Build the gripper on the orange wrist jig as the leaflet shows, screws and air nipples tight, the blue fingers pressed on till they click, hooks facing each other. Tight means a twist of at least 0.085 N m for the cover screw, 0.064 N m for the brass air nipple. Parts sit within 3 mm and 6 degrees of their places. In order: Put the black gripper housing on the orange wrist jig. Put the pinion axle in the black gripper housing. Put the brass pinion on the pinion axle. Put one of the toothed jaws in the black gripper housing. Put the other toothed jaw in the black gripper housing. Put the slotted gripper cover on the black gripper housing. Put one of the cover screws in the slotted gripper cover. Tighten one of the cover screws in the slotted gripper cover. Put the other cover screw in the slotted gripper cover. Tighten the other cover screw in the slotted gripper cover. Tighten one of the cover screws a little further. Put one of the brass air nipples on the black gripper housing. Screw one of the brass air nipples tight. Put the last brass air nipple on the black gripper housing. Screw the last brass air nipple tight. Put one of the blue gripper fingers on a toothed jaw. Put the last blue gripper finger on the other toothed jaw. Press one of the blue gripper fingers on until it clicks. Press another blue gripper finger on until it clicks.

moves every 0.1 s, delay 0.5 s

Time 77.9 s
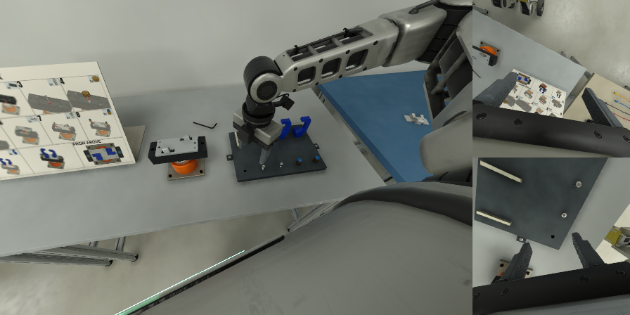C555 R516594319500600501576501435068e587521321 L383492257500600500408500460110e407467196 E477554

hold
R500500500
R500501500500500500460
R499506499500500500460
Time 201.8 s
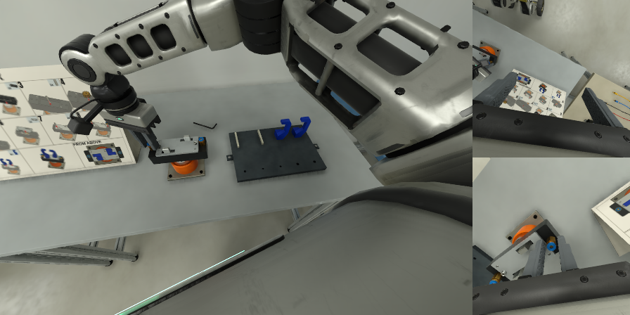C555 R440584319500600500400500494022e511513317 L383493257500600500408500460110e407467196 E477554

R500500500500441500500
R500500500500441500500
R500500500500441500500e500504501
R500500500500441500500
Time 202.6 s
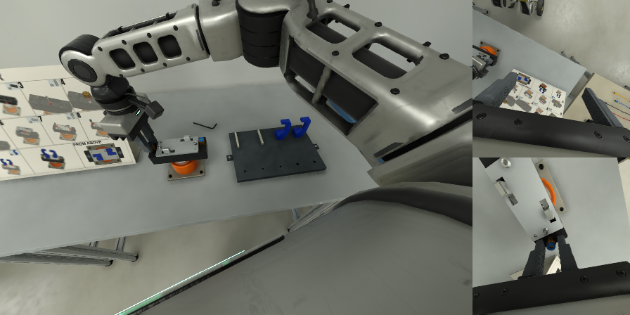C555 R441585319500600500523500403022e512518319 L383493257500600500408500460110e407468196 E477554

R500500500500441500500e502504501
R500500500500440500500
R500500500500440500500e501500500
R500500500500441500500
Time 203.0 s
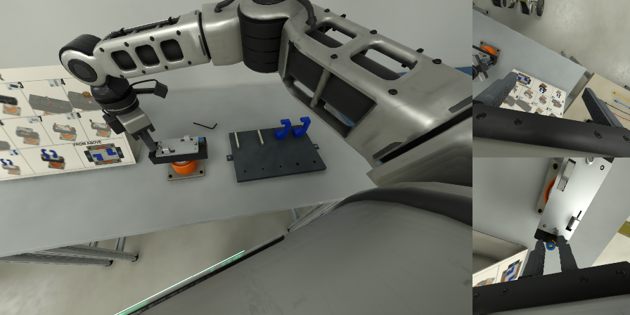C555 R440585319500600500589500455022e512520319 L383493257500600500408500460110e407468196 E477554

R500500500500454501500
R500500499500477500500
R500500500500493500500
hold
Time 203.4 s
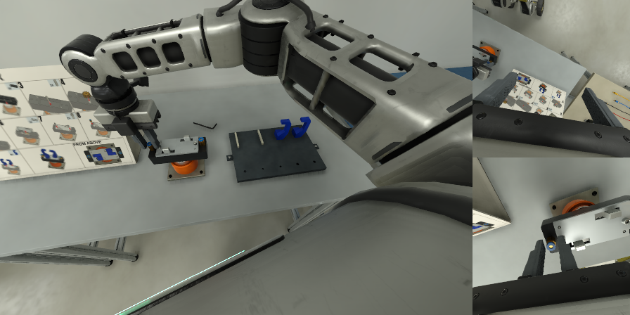C555 R441584319500600500595500530022e512521320 L382493257500600500408500460110e407468196 E477554

hold
R500500500500501500500
hold
hold
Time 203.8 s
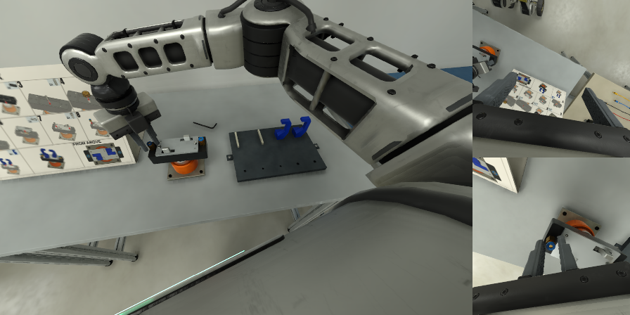C555 R441584319500600500567500574022e512521320 L383492257500600500408500460110e407467196 E477554

R500500500500500500478
hold
hold
hold
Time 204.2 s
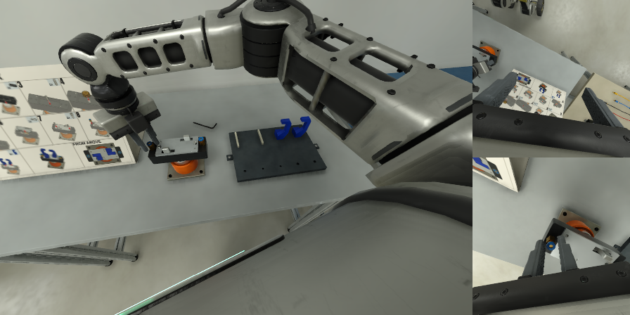C555 R441584319500600500567500574022e512521320 L383493257500600500408500460110e407467196 E477554

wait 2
R500500500500513500500
R500500500500536500500e500497500
R500500500500553500500
R500500500500559500500e499495499
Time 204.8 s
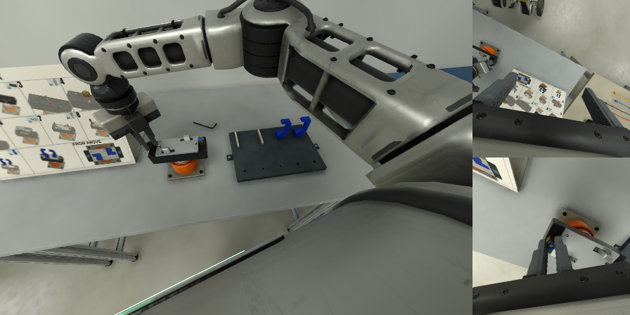C555 R441584319500600500567500574013e512521320 L383493257500600500408500460110e407467196 E477554

R500500500500559500500
R500500500500559500500
R500500500500560500500e499495499
R500500500500560500500
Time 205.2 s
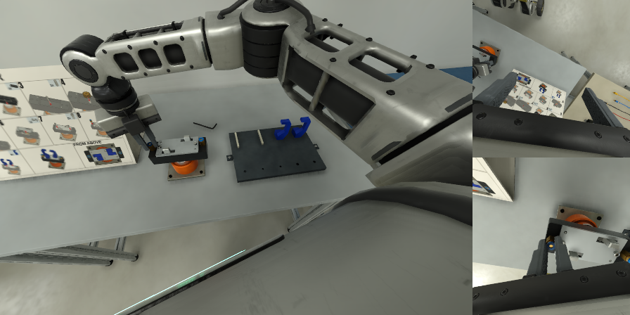C555 R441585319500600500593500537013e512522320 L383494257500600500408500460110e407468196 E477554

R501500500500559500500e499494499
R501500500500559500500
R501500500500560500500
R501500500500560500500e498495499
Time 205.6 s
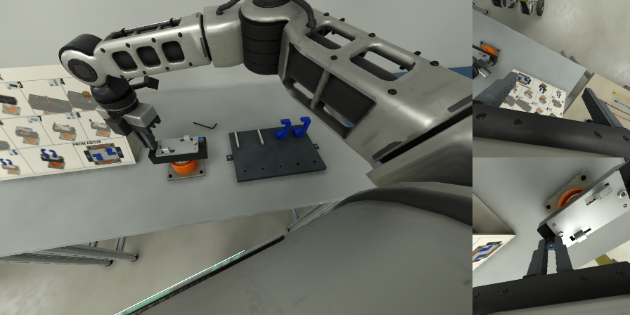C555 R440584319500600500588500453013e512520319 L383493257500600500408500460110e407467196 E477554

R501500500500559500500
R501500500500559500500e498492498
R501500500500560500500
R500500500500560500500
